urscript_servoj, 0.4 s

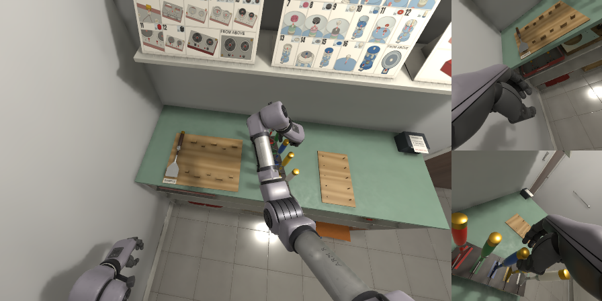R joints 34 -8 67 -45 -104 89, 564 -312 332, 0 0 -100, -9 -100 0, 36, tips 15 21 125, 23 72 125, 5 72 126, -11 41 66, -27 38 60. L joints -50 28 132 10 -55 20, 195 337 214, -21 0 -98, -98 4 21, 26, tips 15 -26 124, 22 -68 126, 5 -68 126, -11 -40 66, -27 -38 59. Torso joints 761. Base. Camera 221 -7 993, 44 -5 -90, -11 -99 0
servoj([0.5927, -0.1355, 1.1761, -0.7796, -1.8174, 1.5602]) # right
rq_move(161) # right
set_thumb([0.015, 0.021, 0.125]) # right
set_index([0.023, 0.072, 0.125]) # right
set_middle([0.005, 0.072, 0.126]) # right
set_ring([-0.011, 0.041, 0.066]) # right
set_little([-0.027, 0.038, 0.060]) # right
servoj([-0.8702, 0.4931, 2.3033, 0.1817, -0.9649, 0.3478]) # left
rq_move(185) # left
set_thumb([0.015, -0.026, 0.124]) # left
set_index([0.022, -0.068, 0.126]) # left
set_middle([0.005, -0.068, 0.126]) # left
set_ring([-0.011, -0.040, 0.066]) # left
set_little([-0.027, -0.038, 0.059]) # left
set_torso([0.761])
set_base([0.000, 0.000, 0.0000])

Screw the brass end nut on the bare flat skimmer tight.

servoj([0.5163, -0.1437, 1.4082, -0.7848, -1.7561, 1.2246]) # right
rq_move(140) # right
set_thumb([0.015, 0.017, 0.125]) # right
set_index([0.023, 0.076, 0.126]) # right
set_middle([0.005, 0.076, 0.126]) # right
set_ring([-0.012, 0.040, 0.066]) # right
servoj([-0.8712, 0.4931, 2.3037, 0.1814, -0.9645, 0.3480]) # left
rq_move(184) # left
set_index([0.023, -0.068, 0.126]) # left
set_ring([-0.012, -0.040, 0.065]) # left
